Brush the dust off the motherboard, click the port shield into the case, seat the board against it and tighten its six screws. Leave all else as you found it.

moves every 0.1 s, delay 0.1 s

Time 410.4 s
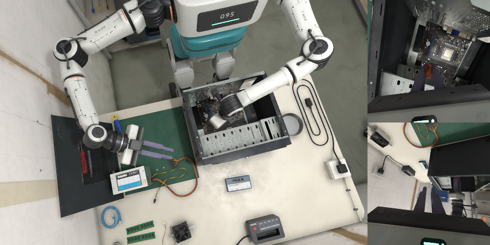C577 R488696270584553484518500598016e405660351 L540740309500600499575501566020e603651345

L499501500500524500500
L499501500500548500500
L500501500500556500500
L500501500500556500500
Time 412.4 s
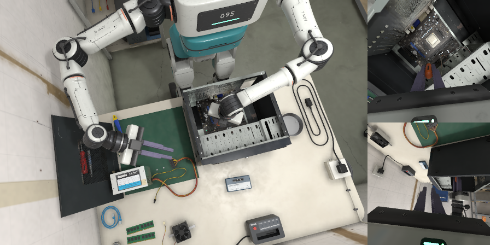C577 R488696270584553484518500598016e405659351 L540738309500600500595500468020e603652345

L500500501500477500500
L500500500500453500500
L501500500500445500500
L501500500500444500500
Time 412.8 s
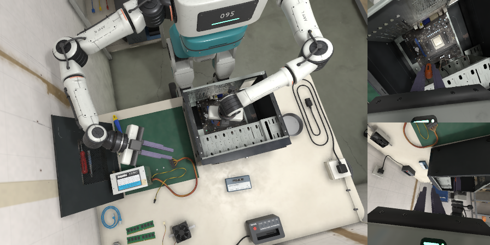C577 R488696270584553484518500598016e405659351 L540738309500600500599500513020e603652345

L501500500500444500500e498494500
L500500500500444500500
L500500500500444500500
L500500501500444500500
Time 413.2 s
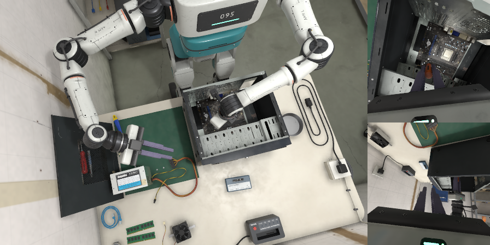C577 R488696270584553485518500598016e405660351 L540738309500600500556500583020e602650345

L500500501500444500500
L500499501500445501500e498492500
L500499500499445500500
L500500501500444500500
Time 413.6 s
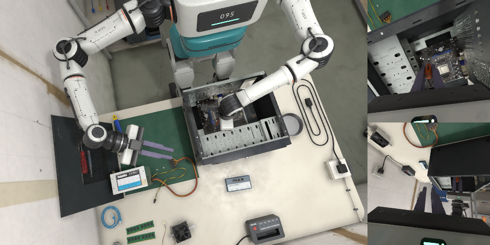C577 R488696270584553484518500598016e405659351 L540738309500600500475500597020e602647345

L500500501500444500500
L500500500500444500500
L499500500500444500500
L499500500500444500500
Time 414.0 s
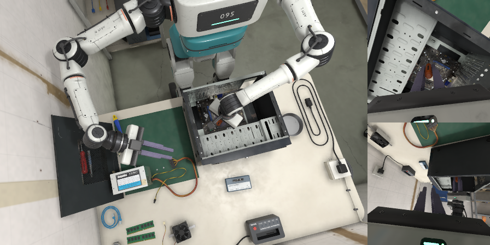C577 R488696270584553484518500598016e405660351 L540738310500600500406500535020e600645345

L500500500500444500500e494489501
L500499500500445500500
L500499500500445500500
L499500500500444500500
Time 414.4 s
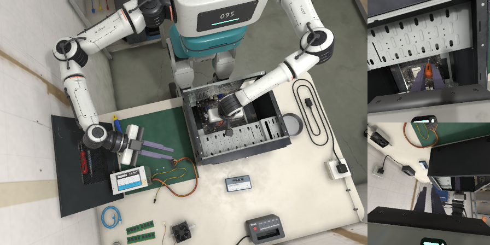C577 R488696270584553484518500598016e405660351 L540738310500600500407500463020e598640346

L499501500500444500500
L500501500500448500500
L500501500500468500500
L500500500500489500500
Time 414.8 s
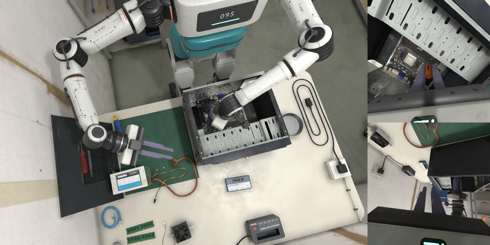C577 R488696270584553484518500598016e405660351 L539739310500600500461500408020e596638346

hold
hold
L500501500
L501503500
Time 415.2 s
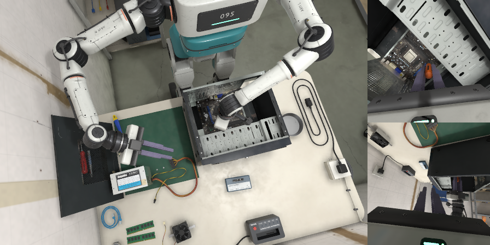C577 R488696270584553484518500598016e405660351 L539739310500600500464500407020e596638346

L503503500
L504502500
L499502501
L495502501
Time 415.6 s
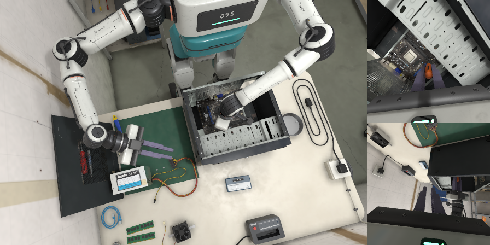C577 R488696270584553484518500598016e405660351 L540739310499600500464500407020e597638346

L498502499500501499500
L504502497
L503502501
L498502505
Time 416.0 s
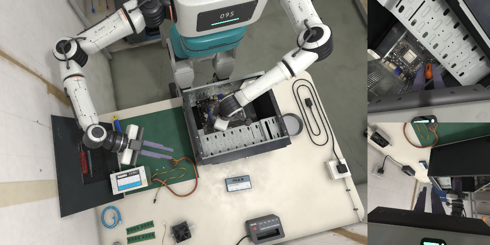C577 R488696270583553485518500598016e405660351 L540740309499600500463500407020e597638346

L498500503
L500500499501501500500
hold
L501500499
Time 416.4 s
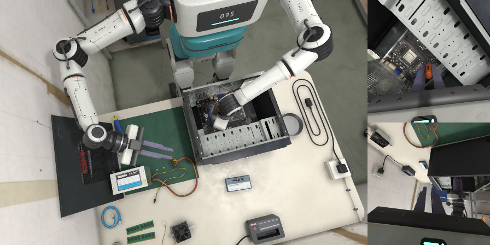C577 R488696270583553485518500598016e405660351 L539740310500600500463500407020e596638346

hold
hold
L500501500500517499500
L500501500500532499500
L500501500500524500500
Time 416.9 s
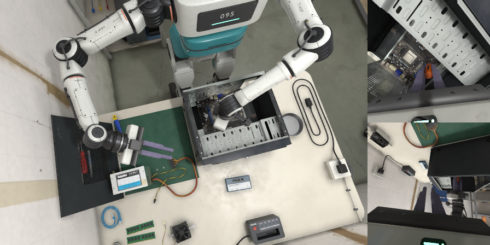C577 R488696270584553484518500598016e405660351 L539740310500600500442500419020e596640345

L501501500
hold
hold
L500501500500518500500
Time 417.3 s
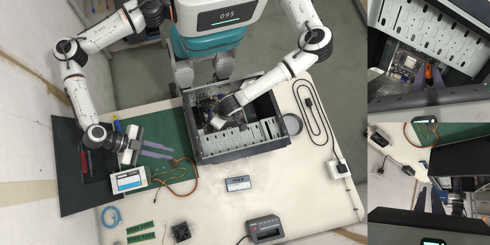C577 R488696270584553484518500598016e405660351 L539740310500600500436500423020e597640345

L501501500500532500500
L501501500500523500500
L500502500500508500500
hold
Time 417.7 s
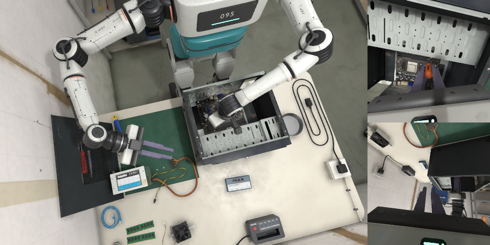C577 R488696270584553484518500598016e405660351 L539740310500600500415500447020e598642345

hold
L501502500500517500500
L501502500500532500500
L501502500500524500500
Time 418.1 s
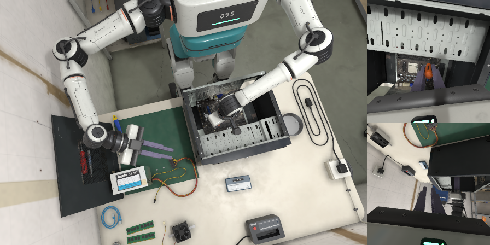C577 R488696270584553484518500598016e405660351 L539740310500600500407500462020e599643345

hold
hold
hold
L500502500500519499500
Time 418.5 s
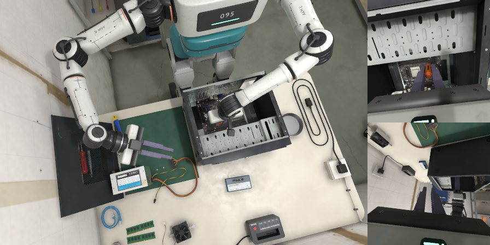C577 R488696270584553484518500598016e405660351 L540740310500600500403500475020e599643345

L500502500500533499500
L501502501499524500500
L501502501500510500500
hold
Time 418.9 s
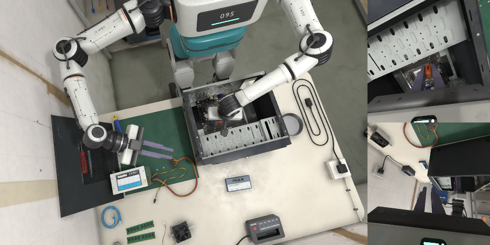C577 R488696270584553484518500598016e405660351 L540740310500600499400500503020e600644345

hold
L500501501500497500500
L500501501500491500500
L500500501500487500500
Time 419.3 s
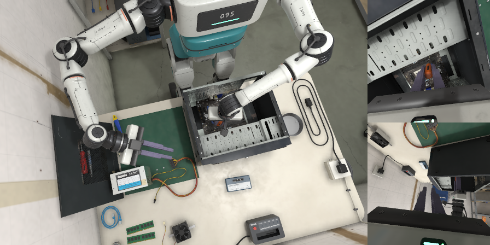C577 R488696270584553484518500598016e405660351 L540740310500600499400500499020e600644345

L500500500501485500500
L500499500501489500500
L500497500500493500500
L500495501500495500500
